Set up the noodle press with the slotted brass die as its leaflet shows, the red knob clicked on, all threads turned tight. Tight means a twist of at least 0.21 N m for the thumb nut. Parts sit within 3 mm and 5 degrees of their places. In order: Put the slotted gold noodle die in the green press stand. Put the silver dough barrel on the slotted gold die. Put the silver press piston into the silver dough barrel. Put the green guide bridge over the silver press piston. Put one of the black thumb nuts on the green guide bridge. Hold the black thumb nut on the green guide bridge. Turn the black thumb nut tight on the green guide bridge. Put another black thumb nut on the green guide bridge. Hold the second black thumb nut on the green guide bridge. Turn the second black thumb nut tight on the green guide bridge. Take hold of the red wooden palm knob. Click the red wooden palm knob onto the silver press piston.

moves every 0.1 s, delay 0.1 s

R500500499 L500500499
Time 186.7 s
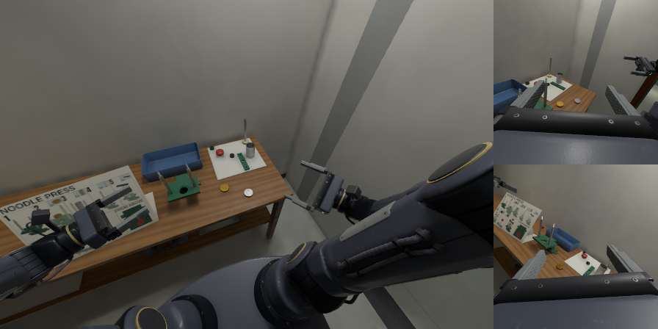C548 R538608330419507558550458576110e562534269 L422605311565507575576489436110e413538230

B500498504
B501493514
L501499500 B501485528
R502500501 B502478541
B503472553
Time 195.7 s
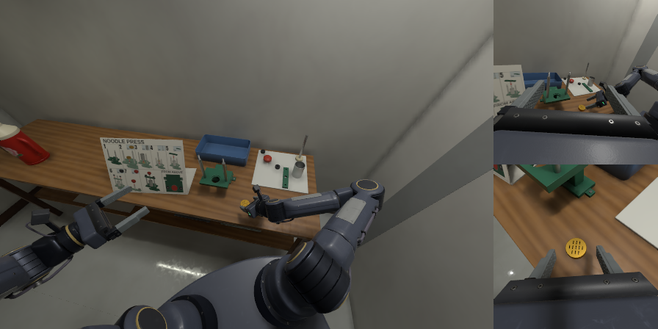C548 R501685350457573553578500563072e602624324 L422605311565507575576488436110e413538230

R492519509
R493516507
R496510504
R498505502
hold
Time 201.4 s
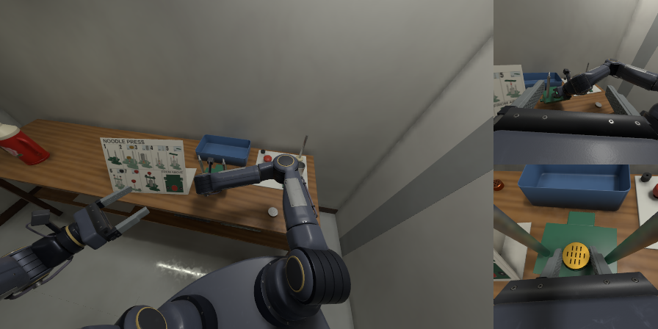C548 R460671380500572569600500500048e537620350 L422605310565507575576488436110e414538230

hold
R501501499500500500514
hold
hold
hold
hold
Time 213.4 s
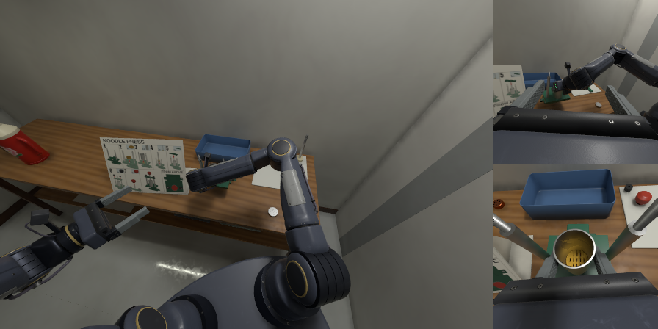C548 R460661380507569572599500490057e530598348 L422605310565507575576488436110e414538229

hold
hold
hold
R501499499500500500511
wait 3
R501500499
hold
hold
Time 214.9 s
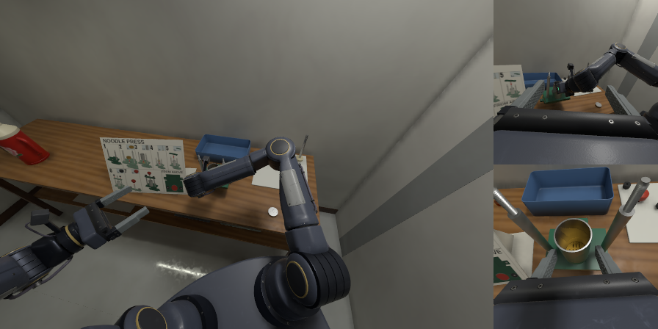C548 R460659370508569572599500489068e528597347 L422605310565507575576488436110e414538229

R521494473499504500500e508497501
R535494484499505500500
R545496498499506500500
R551498508499506500500
R553499515499506500500e550494498
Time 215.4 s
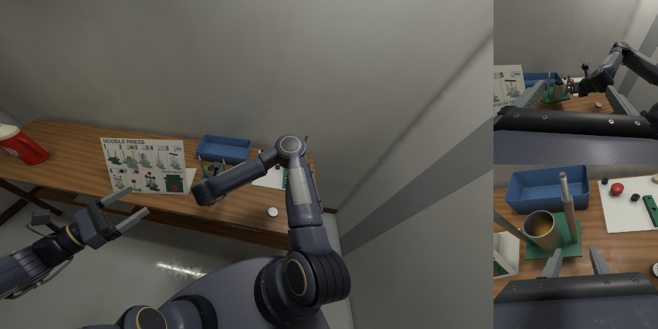C548 R476658364513570570598500481048e536594347 L422606310565507575576488436110e414538230

R552499518499506500500
R551500521499506500500
R550500523500506500500
R548501524500506500500e542496487
R547501525500506500500e539498486
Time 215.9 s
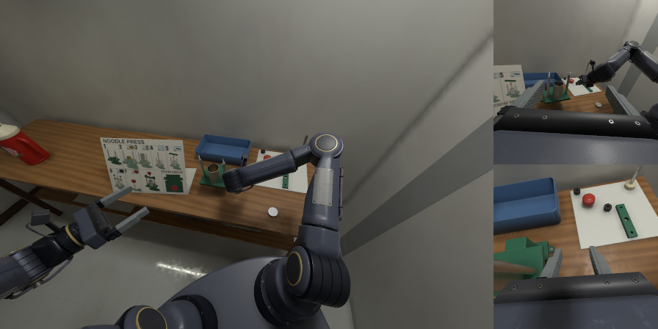C548 R503658375520571567596500471048e562590343 L422605310565507575576488436110e413538230

R547501526500507500500e536497485
R547501527500506500500e531496484
R546502527500506500500e528498485
R545502528500506500500e524500486
R544502528500506500500e520501488
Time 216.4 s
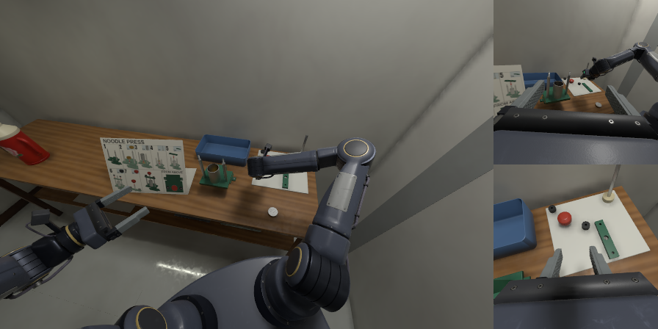C548 R528659390528571564591500460048e581588335 L422605310565507575576489436110e413538230

R545503530501506499500e518502489
R543502530501506499500e514504492
R543503529501506500500
R542503530501506500500
R543504531501506499500
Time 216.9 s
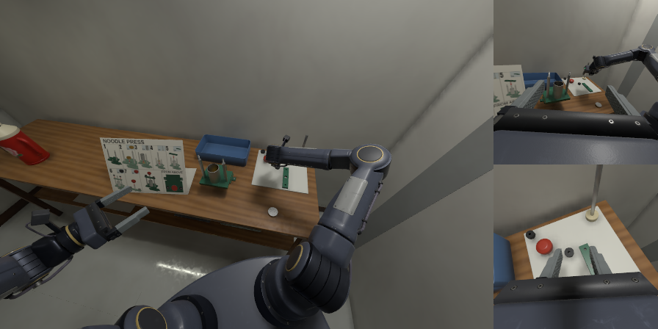C548 R551661407536571561586500449048e590590330 L422605310565507575576489436110e413538230

R542504532501505499500
R540504531501505500500e504514502
R539504531501506500500e502517504
R537504529502505499500
R530503524502504499500
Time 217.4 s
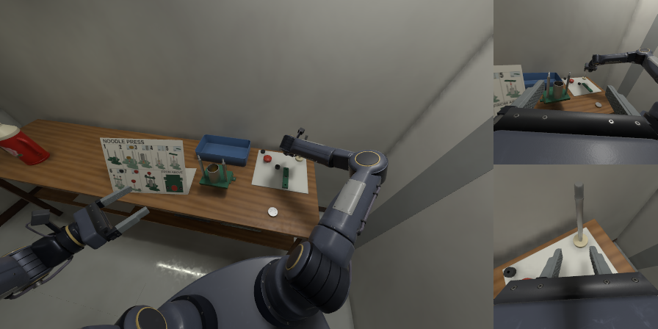C548 R574664425543570557580500440048e592596330 L422605310565507575576489436110e413538230

R518501515501503500500
R509500507
hold
hold
hold
hold
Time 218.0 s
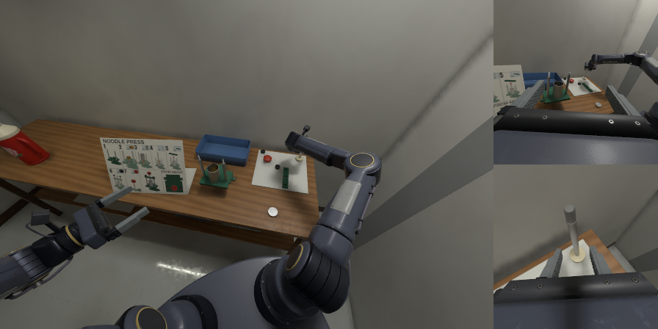C548 R581665431545569557578500438048e591600332 L422605310565507575576489436110e413538229

hold
R498499499
hold
R498499499
hold
hold
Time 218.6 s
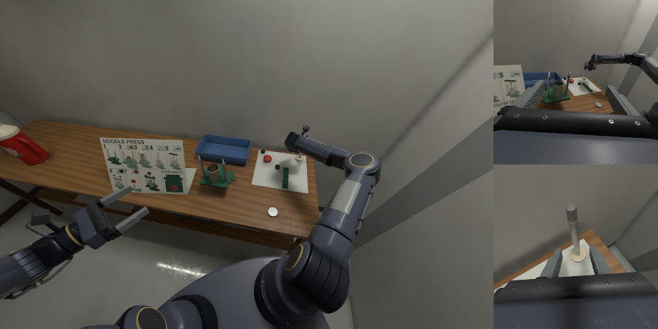C548 R581665431545569557578500438048e591600332 L422605310565507575576489436110e413538229

R505504505
R510510510
R512512512
R511510512
R509508510
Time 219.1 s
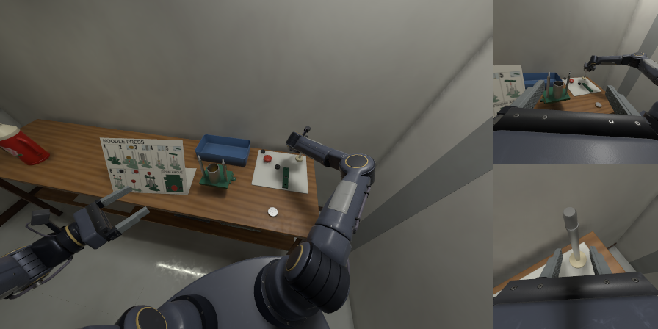C548 R585669435545569556578500438048e590603334 L422605310565507575576488436110e413538229

R505506506
R503502502501500499500
hold
R500498499500500500500
R500498499500500500460
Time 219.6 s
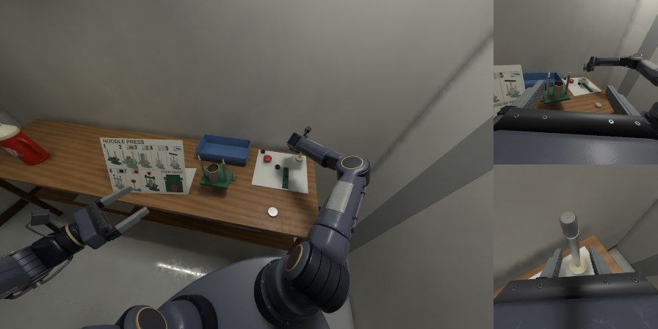C548 R587672438545569557578500438048e588607335 L422605310565507575576489436110e413538229

R500499499500500500460
R500499499500500500460
hold
hold
R500499499500500500466
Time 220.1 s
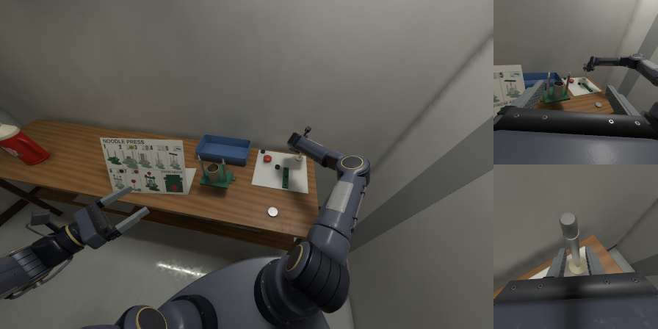C548 R587672438545569557578500438027e588607335 L422605310565507575576489436110e413538229

hold
hold
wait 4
R498483498500499500500
R494466496500497500500
R485456489500495500500
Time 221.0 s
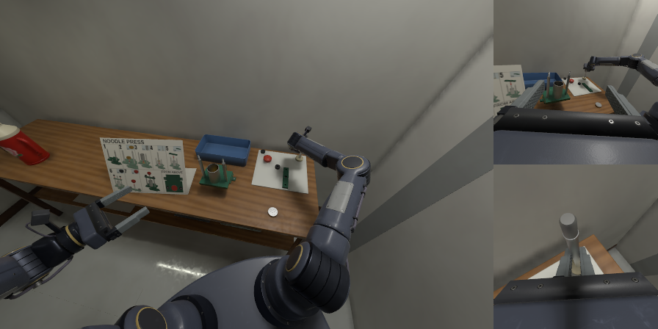C548 R586670438545569557579500438013e588605335 L422605310565507575576488436110e413538229

R475457482500494500500
R467461476500493500500e507473486
R461466473500492500500e505474486
R460473471500492500500e501475488
R458477469500493500500e499478490
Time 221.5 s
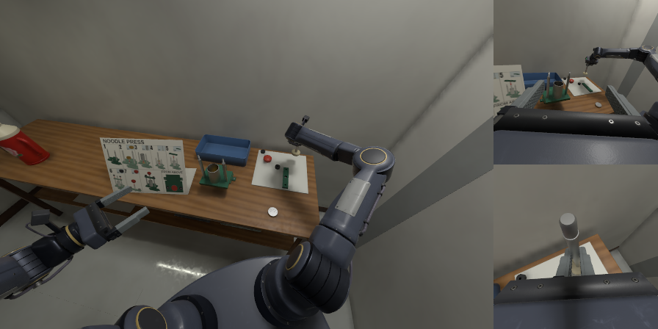C548 R572649428538569562585500448013e592589328 L422605310565507575576489436110e413538229

R457480468500493500500
R455481468500492500500
R455483467500492500500
R455484466500493500500
R456486466500493500500e491487498
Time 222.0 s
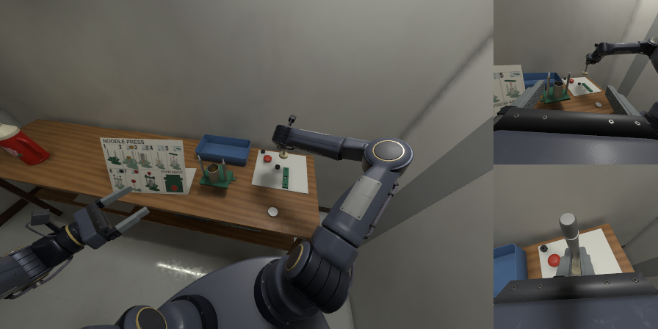C548 R549638411529569567592500461013e590577323 L422605310565507575576489436110e413538229

R455487465500492501500e491490500
R455488465500492501500e488490502
R455488465500493500500e485489504
R455489465500493500500e483491506
R455490464500492500500e481493507
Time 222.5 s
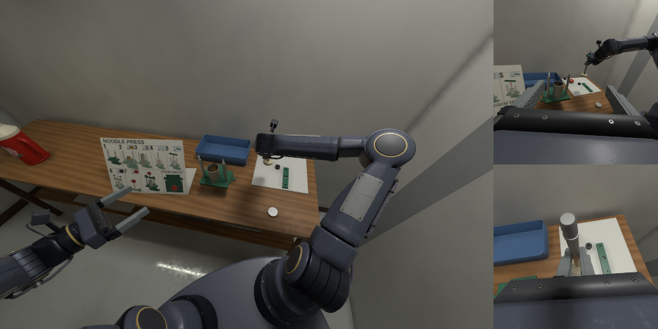C548 R526632393519569570596500474013e584571323 L422605310565507575576489436110e413538230

R456490465500492500500e479494509
R455490466500493500500e475495511
R454491468500493500500e471497513
R454492469500492500500e468498514
R451492471499492501500e464499514
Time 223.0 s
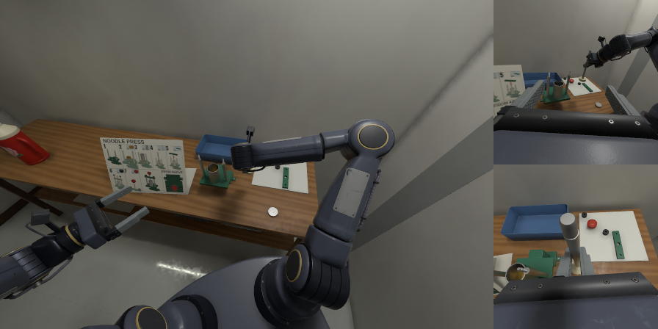C548 R501626375509568572599500488013e572567328 L422605310565507575576488436110e414538230

R450492476500493501500e460501514
R448492485500493500500e457505514
R450492495500493500500e460507512
R462494505500494500500
R475495511500495501500
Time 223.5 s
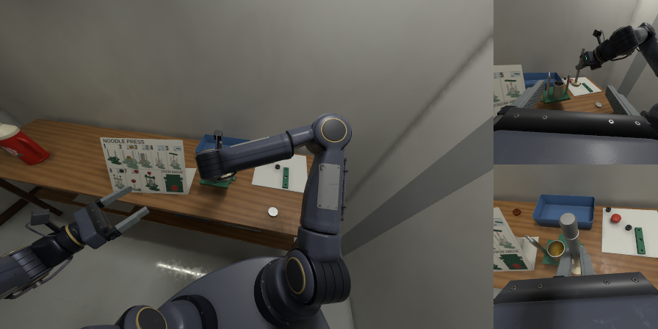C548 R474623365500569572600499501013e550569335 L422605311565507575576488436110e414538229

R489497508
R498498503
R501499499501500500500
R501499499
hold
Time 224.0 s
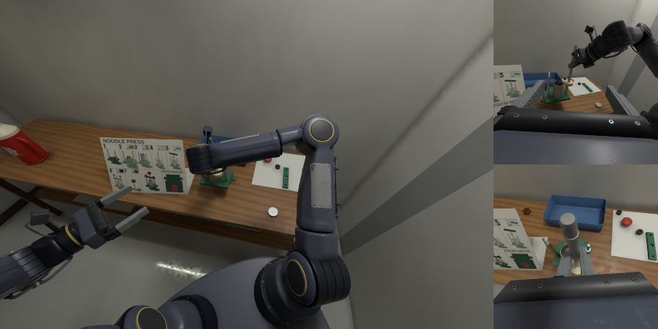C548 R467621368496569572600500505013e546570336 L422605310565507575576488436110e414538229

hold
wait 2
R502499499
R503499499
hold
hold
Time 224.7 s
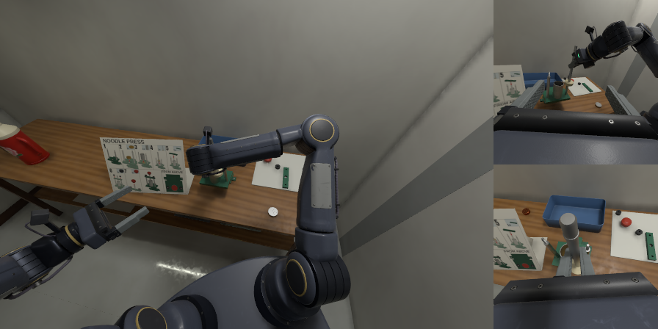C548 R468622368496569573600500505013e546570336 L422605310565507575576488436110e414538229

hold
R493501511
R486503523
R483505526
R485505524
R491505515
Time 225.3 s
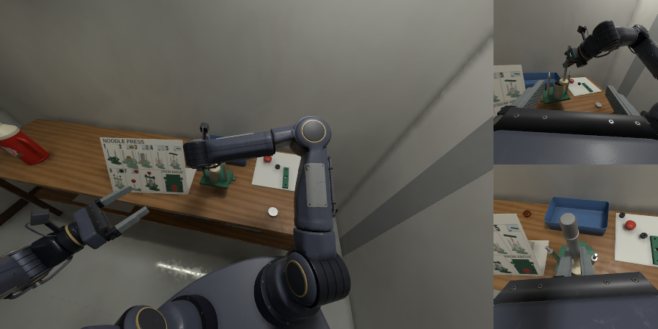C548 R463623376497569572600500505013e542573338 L422605310565507575576488436110e414538229

R497506505e498508505
R500510500
R501516499
R501523499
R501530499
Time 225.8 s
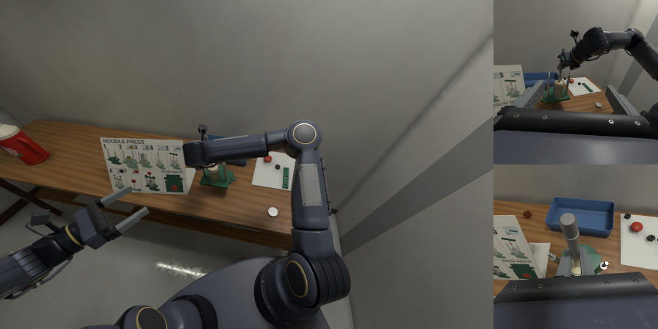C548 R460629380496569573600500505013e539577341 L422605310565507575576488436110e414538229

R501531500
R501530499
R501521499
R501512499e499510504
R501505499
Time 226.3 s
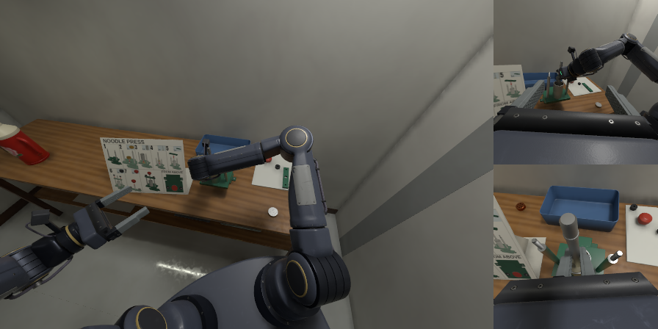C548 R460645380496569573600500505013e537584344 L422605310565507575576488436110e414538229

hold
hold
R501501499500500500527
hold
hold
hold
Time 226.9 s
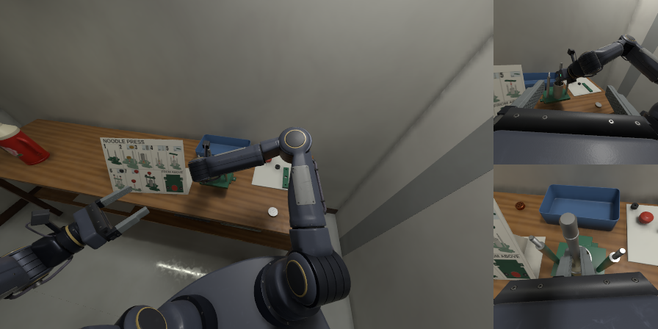C548 R460646380496569573600500505020e537586345 L422605310565507575576488436110e414538230

hold
hold
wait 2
R502495487
R503491475
R508491470
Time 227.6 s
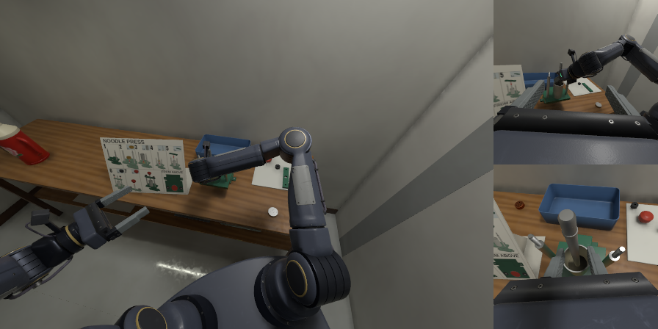C548 R460646378496569573600500505040e537585344 L422605310565507575576488436110e414538229

R515496474499501501516
R530502481498503501500
R543507488498503500500e533497498
R549510495498503500500e541499497
R551513500497503500500e543498493
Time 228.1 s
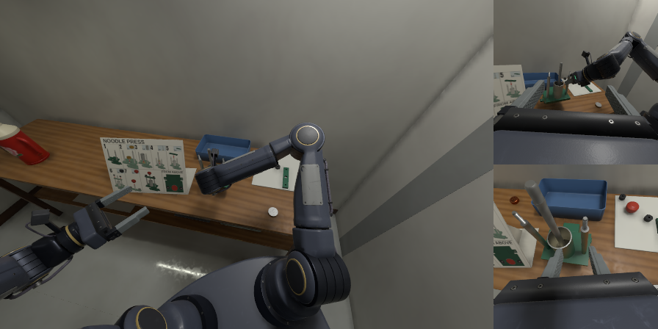C548 R472645366498570572600501502053e546581342 L422605310565507575576488436110e414538230

R551515504497503500500e543499490
R550516506498503500500e543501489
R548517508498503500500e541502487
R549518509498504500500e540503485
R548518511498504500500
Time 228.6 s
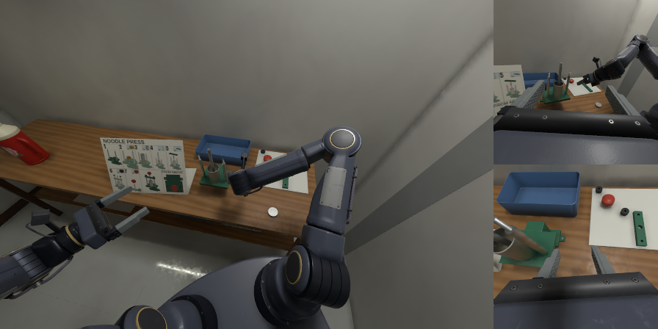C548 R499653369501573569600501497056e570580337 L422605310565507575576488436110e413538230

R547519512498503500500
R547520513498503500500
R546521514498503500500e531507482
R546521516498503500500e529509482
R543521516498503500500e524509484
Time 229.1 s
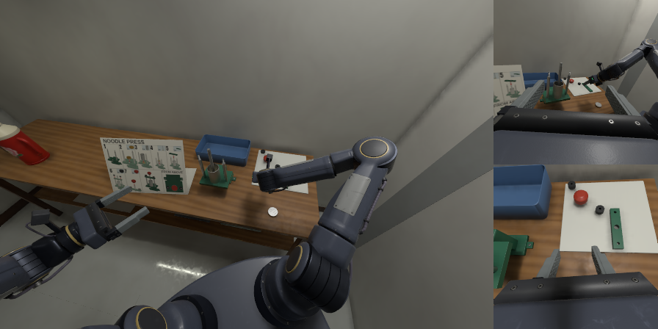C548 R524665376505576565600501490056e589582327 L422605310565507575576488436110e413538230

R543522516498504500500
R542522517498503500500
R541523517499503500500
R537523516499503500500
R529518513499503500500
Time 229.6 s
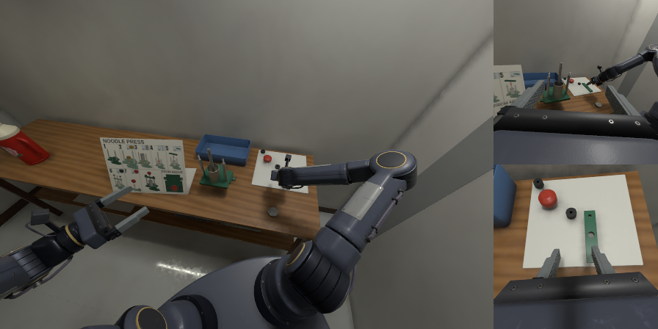C548 R547677386509578562599501485056e600587320 L422605311565507575576489436110e413538230

R520512509
R510506504
hold
hold
hold
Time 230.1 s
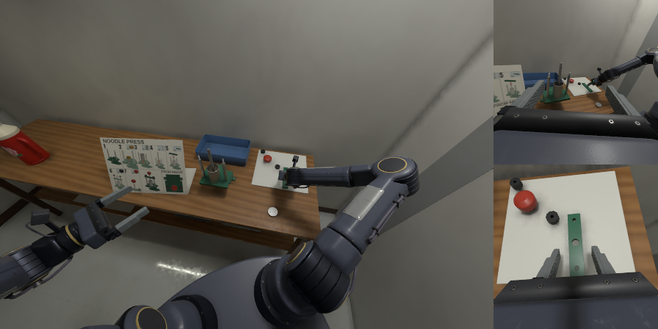C548 R556683390511579561598501482056e602591319 L422605311565507575576489436110e413538230

hold
hold
R499499499
R498499499
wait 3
R502508506499501499500
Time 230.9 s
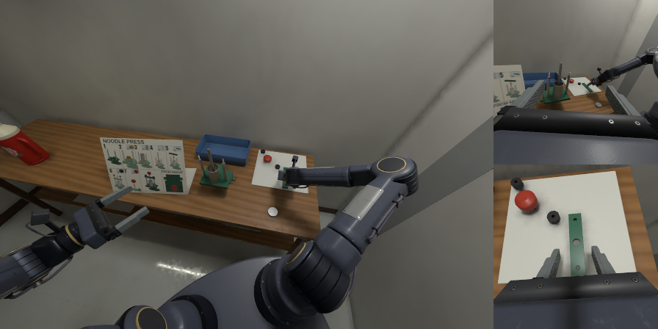C548 R556683390511578561598501482056e602591319 L422605311565507575576488436110e413538230

R503517514e498520511
R503521517500501500500
R503520515
R502515511
R502510507
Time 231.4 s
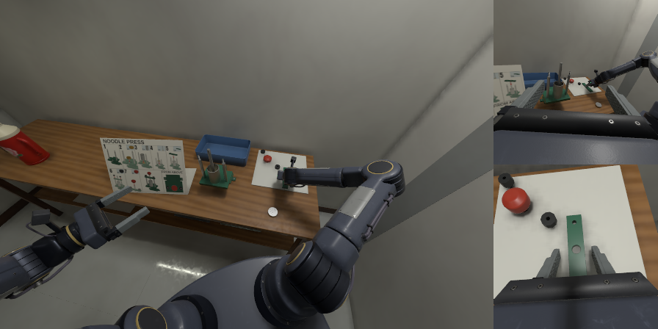C548 R557692397512579560598500481056e601600323 L422605310565507575576489436110e413538230

R501504503
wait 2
R500499499500500500460
R500499499500500500460
R500499499500500500460
hold
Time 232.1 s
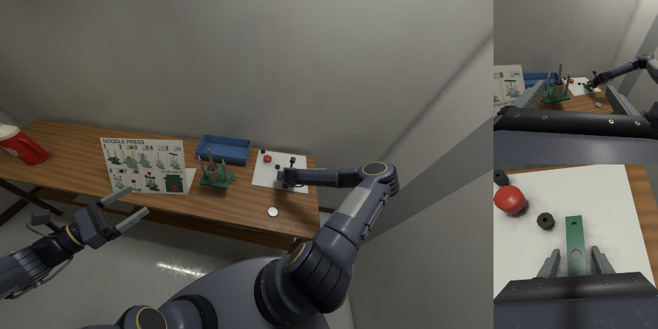C548 R558695399512579560598500481056e600602324 L422605310565507575576489436110e413538230

R500499499500500500460
R500499499500500500468
hold
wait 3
R499483499500497500500
R497467499500493500500
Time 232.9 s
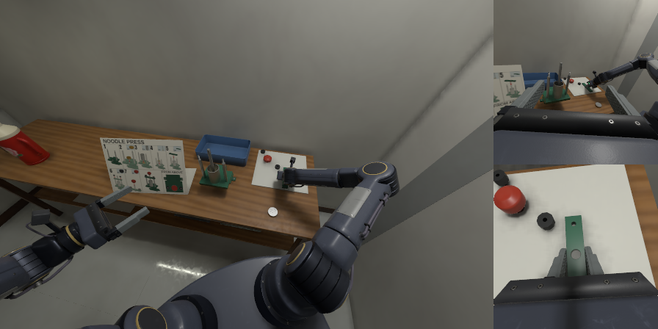C548 R558695399512579560598500481032e600602324 L422605310565507575576488436110e413538230

R492455497500487500500
R486452494500483500500
R480450491501481500500e493453479
R474453488500481500500e490458480
R470457486500481500500
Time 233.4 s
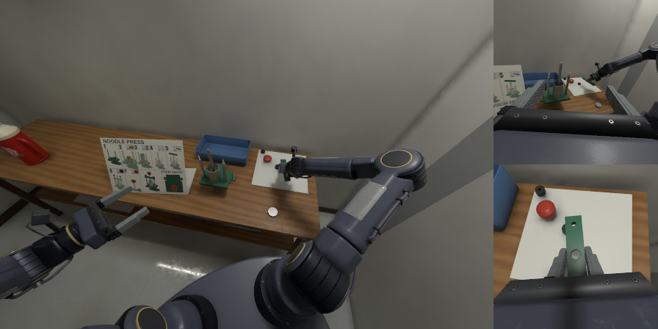C548 R552673397497579561600500505032e599580316 L422605310565507575576488436110e413538230

R466459485500480500500
R463462483500480500500
R461464482500480501500
R460467481500480501500e501492489
R460469481500481500500e506501493
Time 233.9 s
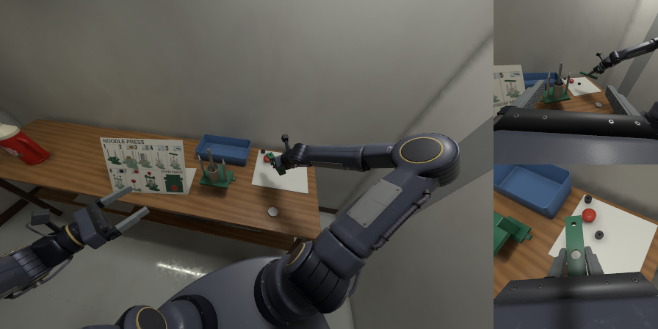C548 R534652389475579556591500541032e592562307 L422605311565507575576488436110e413538230

R459471480500481500500
R458473479500481500500
R457473479500480500500
R457473479500481501500
R457474479500481501500
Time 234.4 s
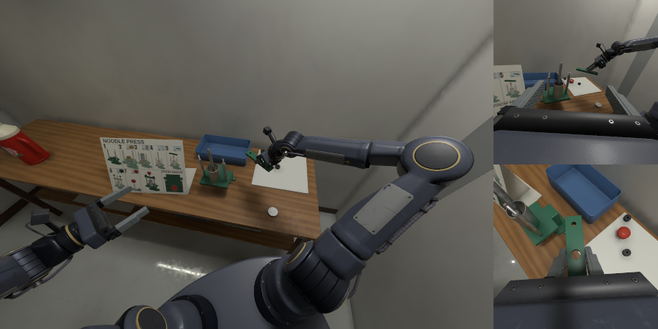C548 R511636378457579544571500570032e594564306 L422605311565507575576488436110e413538230

R457475478500481500500
R457476479500481500500
R457476479500481500500
R457477479500481501500
R459478480500482501500
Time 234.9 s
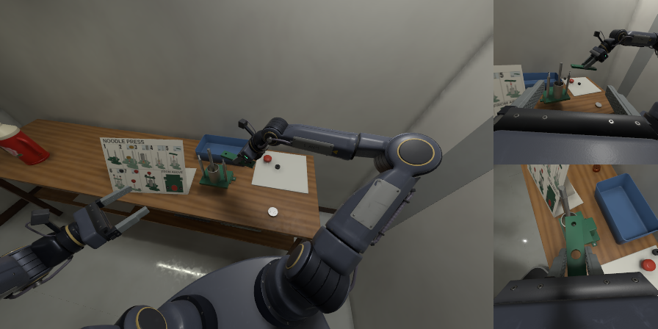C548 R488623367444579525542500591032e590569316 L422605311565507575576488436110e413538229

R468483484500486500500
R477487488500490500500
R489493494500495501500
hold
R501499499
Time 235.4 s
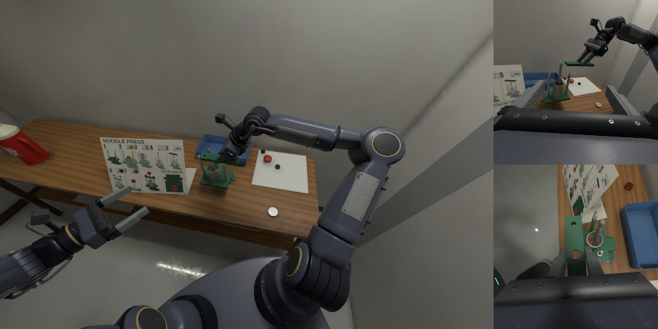C548 R472615359440579512519500598032e581572326 L422605310565507575576488436110e414538229

hold
hold
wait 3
R502500499
hold
hold
